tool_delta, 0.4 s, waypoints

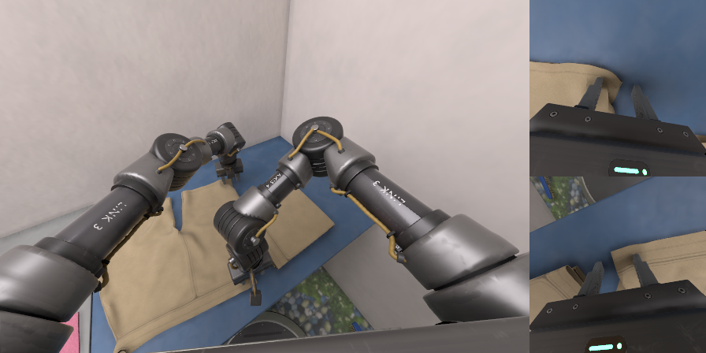R -38 601 161, 0 100 0, -90 0 -44, 52. L -157 602 561, -8 98 15, 95 3 31, 52. Base. Camera 621, 0 72 70, 100 0 0

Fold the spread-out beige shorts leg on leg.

R500500504500500499500 L501500505500501500500
